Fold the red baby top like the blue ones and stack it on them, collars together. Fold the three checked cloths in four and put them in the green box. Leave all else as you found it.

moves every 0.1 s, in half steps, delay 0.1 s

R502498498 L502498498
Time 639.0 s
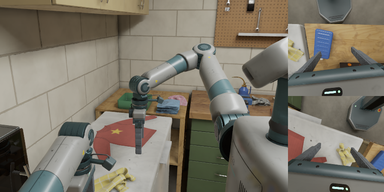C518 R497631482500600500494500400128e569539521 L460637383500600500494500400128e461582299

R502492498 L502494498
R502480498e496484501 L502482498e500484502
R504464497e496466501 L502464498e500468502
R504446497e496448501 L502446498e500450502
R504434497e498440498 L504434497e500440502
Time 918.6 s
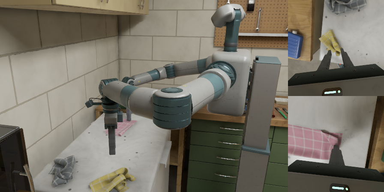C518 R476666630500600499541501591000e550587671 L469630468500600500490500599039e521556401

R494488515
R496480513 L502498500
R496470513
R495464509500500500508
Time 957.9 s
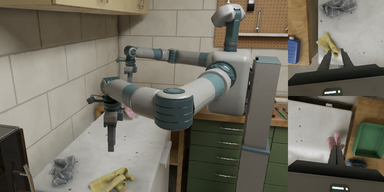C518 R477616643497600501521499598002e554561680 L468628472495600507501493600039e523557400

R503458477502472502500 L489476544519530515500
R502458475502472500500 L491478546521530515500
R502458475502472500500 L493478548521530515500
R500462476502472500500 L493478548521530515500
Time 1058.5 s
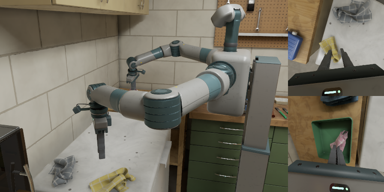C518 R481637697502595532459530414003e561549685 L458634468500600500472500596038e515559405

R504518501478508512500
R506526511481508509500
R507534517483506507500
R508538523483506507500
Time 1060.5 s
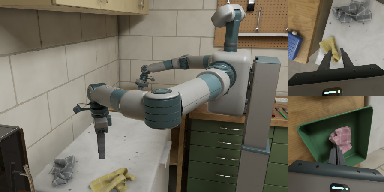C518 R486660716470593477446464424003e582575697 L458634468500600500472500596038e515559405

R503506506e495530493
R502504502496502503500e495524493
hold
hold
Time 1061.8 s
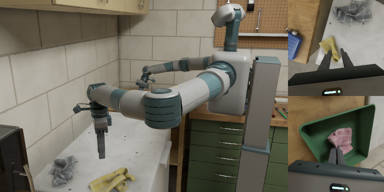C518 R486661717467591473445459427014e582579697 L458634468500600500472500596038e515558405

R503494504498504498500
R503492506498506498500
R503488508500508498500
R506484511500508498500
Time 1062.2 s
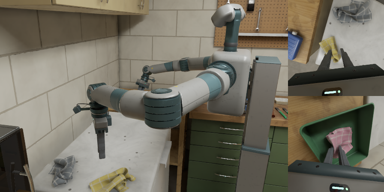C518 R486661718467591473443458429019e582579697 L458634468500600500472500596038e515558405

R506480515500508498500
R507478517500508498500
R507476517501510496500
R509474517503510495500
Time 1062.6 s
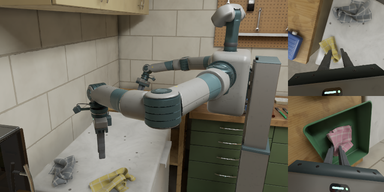C518 R487658720467591475439459432019e582578697 L458634468500600500472500596038e515558405

R509472517505508495500
R511470517508508497500
R510464513507510495500
R509460507509512493500
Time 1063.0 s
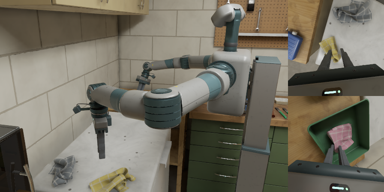C518 R488654723468592479434462435019e583574698 L458634468500600500472500596038e515558405

R508452501509514491500
R510444498508516489500
R512442496508516487500
R513442494508518487505
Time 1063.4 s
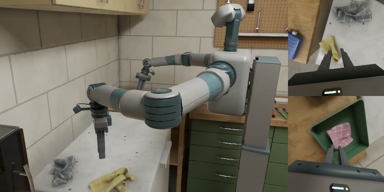C518 R489647724471595486428469438019e586569700 L458634468500600500472500596038e515558405

R513448490508520487500
R512452486508522487500
R513458478508522485500
R512462472506524485505
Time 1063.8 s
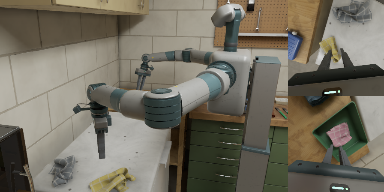C518 R491638723478597493419478446024e587562701 L458634468500600500472500596038e515558405

R511466466506522487500
R511470464506522487500
R511476466504518489500e485474492
R510482472503514491500
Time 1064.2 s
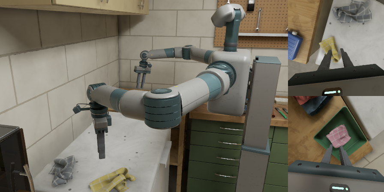C518 R492632718485599500411487457029e586557700 L458634468500600500472500596038e515558405

R507488481501510494500
hold
hold
R504500499500500500500
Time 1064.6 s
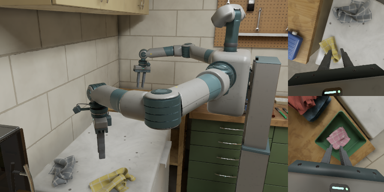C518 R493630714490599502408491463029e584554700 L458634468500600500472500596038e515559405

hold
hold
R502492489496502501500 L501500496500502500500
R503484477494506501500 L503502493500504500500
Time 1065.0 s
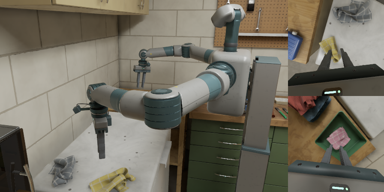C518 R493630714490599502407491463029e585554700 L458634468500600500472500596038e515559405

R502474461488512502500 L502506488500508500500
R504466447484518502500 L503508483500510500500
R504460435480522503500 L505510479500510500500
R505456426478524503500 L505512479500512500500
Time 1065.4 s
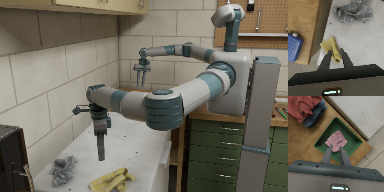C518 R493626707489599496405488471029e586553700 L458636466500600500477500597038e516559404

R506456424476524504500 L505514479500512500500
R506456422474524504500 L503516479500514500500
R508460422474524504500 L503516479500514500500
R508462422474524504500 L505518479500514500500
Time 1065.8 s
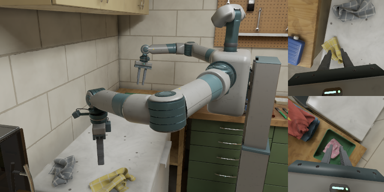C518 R494619694485598485402483487029e589551701 L458638462500600500484500599038e518560403

R508466422476524504500e523492506 L505518481498512500500
R510468422476526504500 L505518481498512500500
R510470422474526504500 L503516483500512502500
R510474422474524504500 L503518483500514500500
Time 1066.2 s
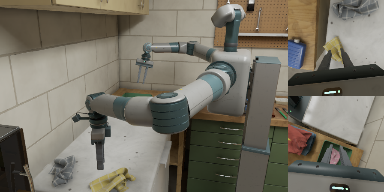C518 R495613681480595475402480504029e593550703 L459642459501600499491501600038e520560402

R510478423472522504500 L503518483500512500500
R510480422470522505500 L503520483500512500500
R510484423468520503500 L503520483500510500500
R512484423466518503500 L506520485500510500500
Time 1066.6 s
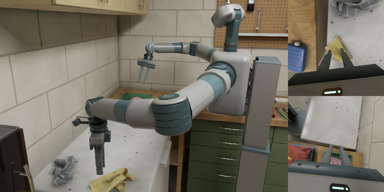C518 R496610668473589464404479520029e598551704 L459645456501600500499500600038e521561401

R514486423466516503500 L506520485500510500500
R514486421464514504500 L506522485500510502500
R516486421464514504500e523522506 L504522485500510502500
R516488421464514504500e525520506 L504524487500510500500
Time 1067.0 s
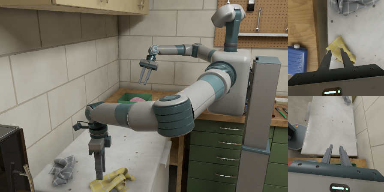C518 R498607655467580450407483533029e603554706 L459649453500600500505500600038e522562400

R518488422464516504500 L504524487500510500500
R518492422464516504500 L504526487500510500500
R518490422464516504500 L504524487500510500500
R518492424466514503500 L504524489500510500500
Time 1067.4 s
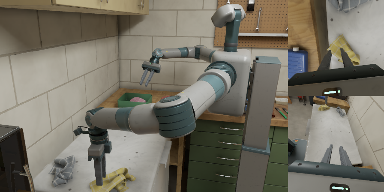C518 R500606641461568438411489545029e608558707 L460654451501600500511500599038e523562400

R519492428468514503500 L505524491500510500500
R518494434470512503500 L505524491500508502500
R516496447474510502500 L503518493500506502500
R514498459480508503500 L503512493
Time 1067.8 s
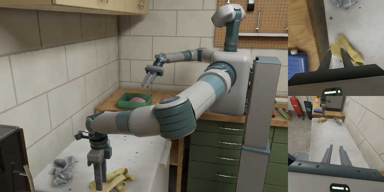C518 R503605629454555430415497553029e612562707 L460658449500600500516500599038e523563400

R508498476 L502506498500502500500
L502502500500502500500
hold
hold
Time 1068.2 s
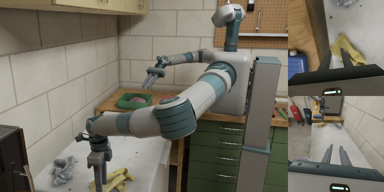C518 R504605625452550428417499555029e614565708 L460660449500600500517500598038e523563400

hold
hold
R504500499
hold
R502500500
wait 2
L502500500
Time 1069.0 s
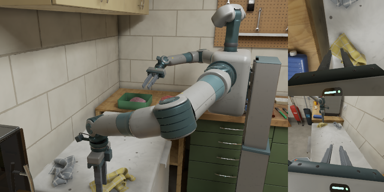C518 R504605625452550428417500555029e614565708 L460660449500600500517500598038e523563400

L502502500
L502506500
L500510500
L500514500
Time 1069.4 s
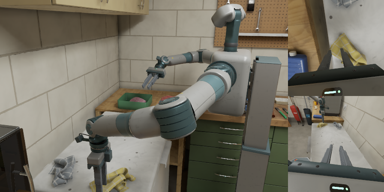C518 R503605625452550428417500555029e614565708 L460661449500600500517500598038e523563400

L500514500
L500514502
L500512502
L502510502
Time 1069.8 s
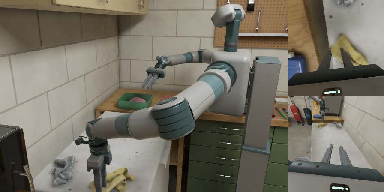C518 R503605625452550428417500555029e614565708 L459663449500600500517500598038e522563400

L502506500
hold
L502500500
hold
hold
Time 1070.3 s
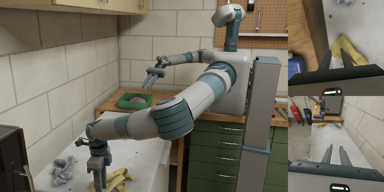C518 R503605625452550428417499555029e614565708 L459665449500600500517500598039e521564401

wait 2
L502504500
L502508500
L502510500
L502508502
L502506502
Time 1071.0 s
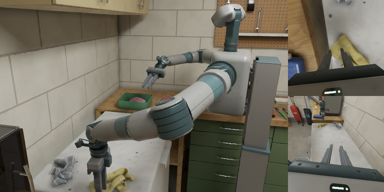C518 R503605625452550428417499555029e614565708 L459666449500600500518500598039e521564401

L502506500
L502506500
hold
L503504506
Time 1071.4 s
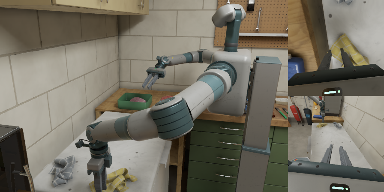C518 R504605625452550428417499555029e614565708 L459666449500600500517500598039e521564401

L504504512
R502498498 L504504515
L506504515500500500493
L506504511
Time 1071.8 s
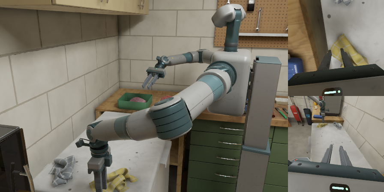C518 R504605625452550428417500555029e614565708 L459666450500600500517500598039e520564401

hold
hold
L504504501500500500492
hold
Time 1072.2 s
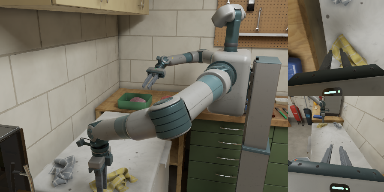C518 R504605625452550428417499555029e614565708 L460666451500600500517501599024e520564402

L504504501500500500490
L504504499500500500490
L504504499500500500494
hold
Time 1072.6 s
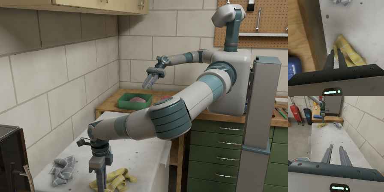C518 R504605625452550428417499555029e614565708 L460666452499600499517501599008e520564402

L502504500500500500495
hold
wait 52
L504496499500502500500
L504488501
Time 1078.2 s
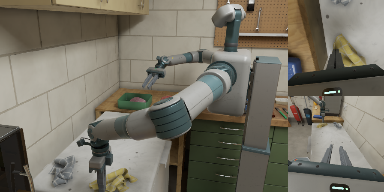C518 R504605625452550428417499555029e614565708 L460666452499600500517501599002e520564402

L507474503500504500500
L507460507500504500500
L508446511502506500500
L508440515502506498500
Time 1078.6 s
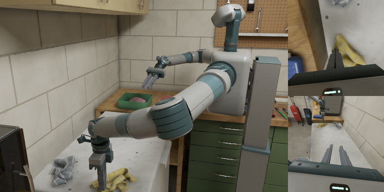C518 R503605625452550428417500555029e614565708 L460662452500600500519501598002e521564401

L509436517500508498500
L507432519500508498500
L505428521500514500500
L504424524500520500500
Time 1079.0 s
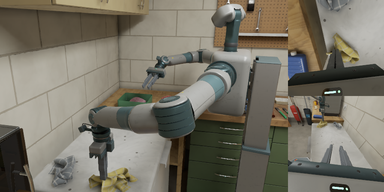C518 R504605625452550428417500555029e614565708 L461652455500600500523500597002e522562400

L504420528500526500500
L504414528500532500500
L505410532500534500500
L505406534500536498500
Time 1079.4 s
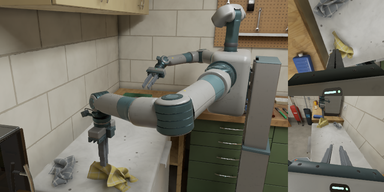C518 R504605625452550428417500555029e614565708 L462638459500600500538500592002e522561400

L504402538500536498500
L504400540500536498500
L505400542500536500500
L505402544500536500500e466474526
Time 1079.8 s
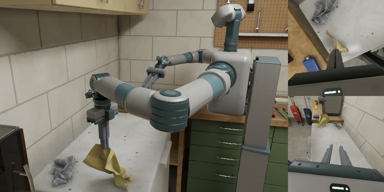C518 R504605625452550428417500555029e614565708 L462622466500600500557500582002e519559402

L507406545500536500500e464470528
L505408548500536500500
L505414548500536498500
L506418550500536498500
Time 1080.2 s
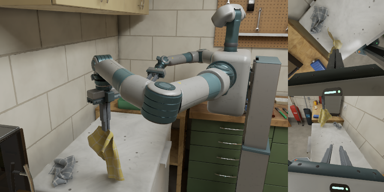C518 R504605625452550428417500555029e614565708 L463606473500600500573500569002e514554406

L506426554500536498500
L505430558500538500500
L504432562500540500500
L502432566500540500500
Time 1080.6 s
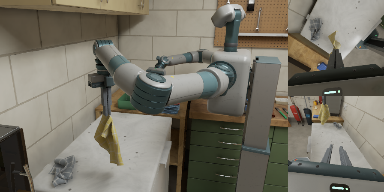C518 R504605625452550428417500555029e614565708 L463594483500600500586500551002e507550412

L499432571500540500500
L497434573500540500500
L498438577500540500500e453456564
L498440579502540500500e460446565
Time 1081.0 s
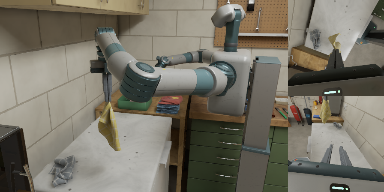C518 R504605625452550428417500555029e614565708 L463583494500600500596500529002e499544421

L498444579502540500500e464438568
L500448579500540500500e470436567
L502454579500540500500e474438567
L502458579500540502500e474446569
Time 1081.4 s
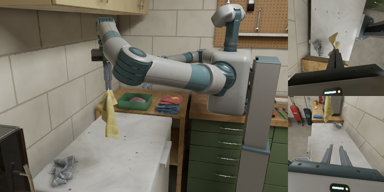C518 R504605625452550428417500555029e614565708 L462573508501600500600499506002e493534432

L504464576502540502500e476456567
L506470574502538500500e481456562
L507474570502538500500e483460561
L507476570500536500500e482466564
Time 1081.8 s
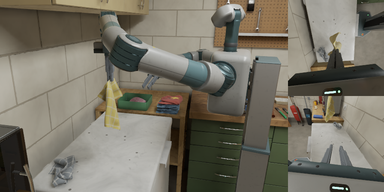C518 R504605625452550428417500555029e614565708 L462568521501600500599499483002e489525443

L507478570500536502500e480476566
L507480570500536502500
L509482569502536500500
L509482569502536500500
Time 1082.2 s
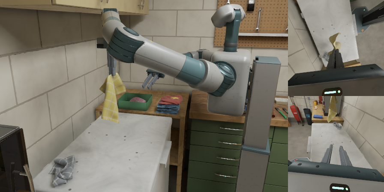C518 R504605625452550428417500555029e614565708 L463564533500600500593500462002e486520453

L509484569502536500500
L509484567500536502500e490476566
L509488567500536500500e496466565
L508488566500534500500e498468565
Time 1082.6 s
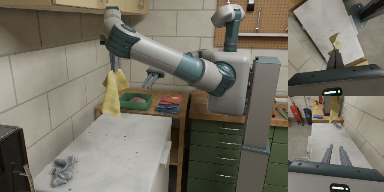C518 R504605625452550428417500555029e614565708 L464562545501600500583499444002e484518464

L510490563502532500500
L509494557502530502500
L507496545502524502500
L505498534500520502500
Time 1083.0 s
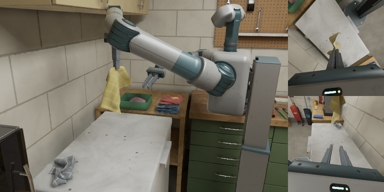C518 R504605625452550428417500555029e614565708 L466560556501600500571500429002e483513474

L505498517
hold
hold
hold
